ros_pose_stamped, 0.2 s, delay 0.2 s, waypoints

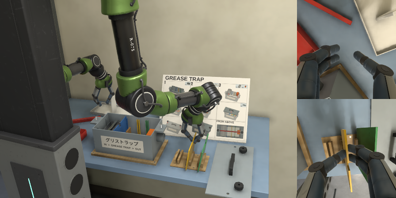R 410 -322 102, 12 -1 -99, 8 -100 2, 0, tips 0 -7 145, 12 8 146, -12 8 146. L 553 212 133, -4 14 -99, 82 -56 -11, 28, tips 0 23 146, 12 -22 147, -12 -22 147. Base. Camera -701 -666 831, 82 40 -42, 41 -91 -6
right_pose: {position: {x: 0.4098, y: -0.3223, z: 0.1018}, orientation: {x: 0.997, y: 0.042, z: 0.061, w: 0.005}}
right_gripper: {position: 0.0000}
right_thumb: {thumb_x: 0.0000, thumb_y: -0.0071, thumb_z: 0.1446}
right_index: {index_x: 0.0115, index_y: 0.0081, index_z: 0.1460}
right_middle: {middle_x: -0.0115, middle_y: 0.0079, middle_z: 0.1464}
left_pose: {position: {x: 0.5528, y: 0.2120, z: 0.1326}, orientation: {x: -0.882, y: -0.465, z: -0.014, w: 0.070}}
left_gripper: {position: 0.0282}
left_thumb: {thumb_x: 0.0000, thumb_y: 0.0235, thumb_z: 0.1458}
left_index: {index_x: 0.0115, index_y: -0.0220, index_z: 0.1469}
left_middle: {middle_x: -0.0115, middle_y: -0.0217, middle_z: 0.1467}
base: {forward: 0.0000, left: 0.0000, turn_left: 0.000}

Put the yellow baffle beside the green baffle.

right_pose: {position: {x: 0.4096, y: -0.3217, z: 0.1051}, orientation: {x: 0.997, y: 0.042, z: 0.060, w: 0.005}}
right_gripper: {position: 0.0142}
right_thumb: {thumb_x: 0.0000, thumb_y: -0.0173, thumb_z: 0.1450}
right_index: {index_x: 0.0115, index_y: 0.0180, index_z: 0.1464}
right_middle: {middle_x: -0.0115, middle_y: 0.0178, middle_z: 0.1469}
left_pose: {position: {x: 0.5529, y: 0.2122, z: 0.1326}, orientation: {x: -0.882, y: -0.465, z: -0.014, w: 0.071}}
left_gripper: {position: 0.0287}
left_thumb: {thumb_x: 0.0000, thumb_y: 0.0234, thumb_z: 0.1458}
left_index: {index_x: 0.0115, index_y: -0.0225, index_z: 0.1469}
left_middle: {middle_x: -0.0115, middle_y: -0.0218, middle_z: 0.1467}
base: {forward: 0.0003, left: 0.0001, turn_left: 0.000}
